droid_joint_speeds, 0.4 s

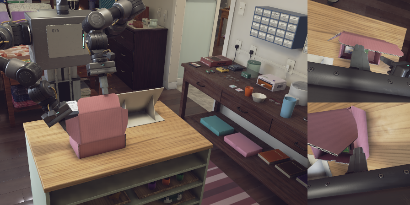R joints 96 33 -110 95 -45 5 -29, 597 -165 80, 20 45 -87, 10 -89 -44, 0. L joints 120 0 -112 87 -67 3 -1, 617 -17 250, 47 0 -88, 1 -100 0, 0. Torso joints 748. Base. Camera 1722 -448 771, -77 47 -43, 49 87 7

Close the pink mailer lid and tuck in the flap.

[0.00, 0.01, 0.00, 0.02, 0.00, -0.01, 0.01, 0.99, -0.09, -0.03, -0.06, 0.51, -0.02, -0.60, 0.51, 1.00, 0.000, 0.000, 0.000, 0.000]
